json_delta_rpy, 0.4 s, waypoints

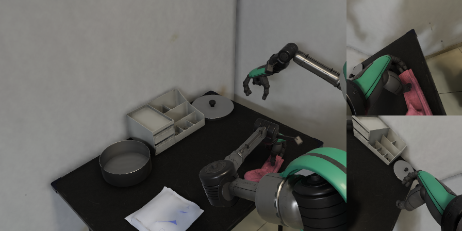R 684 -188 910, -2 1 -100, 94 33 -2, 52, tips 15 13 124, 24 80 125, 6 80 125, -10 40 66, -21 39 59. L 486 -122 754, -2 3 -100, -43 90 4, 42, tips 15 -18 124, 24 -76 125, 6 -74 125, -10 -40 66, -21 -39 59. Base. Camera -215 663 1679, 72 -38 -57, -51 -86 -7

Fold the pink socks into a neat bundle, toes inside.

{"right": {"position": {"x": 0.5, "y": 0.0, "z": -0.2}, "thumb": {"thumb_x": 0.1, "thumb_y": -0.3, "thumb_z": 0.1}, "index": {"index_x": -0.1, "index_y": 0.6, "index_z": 0.0}, "middle": {"middle_x": 0.2, "middle_y": 0.1, "middle_z": 0.1}, "ring": {"ring_x": -0.1, "ring_y": -0.1, "ring_z": 0.0}, "little": {"little_x": -0.3, "little_y": 0.1, "little_z": -0.5}}, "left": {"position": {"x": -3.7, "y": 7.3, "z": -3.4}, "rotation": {"roll": 0.4, "pitch": 0.2, "yaw": 0.0}, "grip": 0.31, "thumb": {"thumb_x": 0.7, "thumb_y": -6.2, "thumb_z": 0.0}, "index": {"index_x": 0.0, "index_y": 7.8, "index_z": 0.0}, "middle": {"middle_x": 0.0, "middle_y": 6.6, "middle_z": 0.0}, "ring": {"ring_x": -0.1, "ring_y": 0.0, "ring_z": -0.1}, "little": {"little_x": 0.3, "little_y": 0.0, "little_z": 0.1}}, "base": {"forward": -0.1, "left": 0.0, "turn_left": 0.0}}
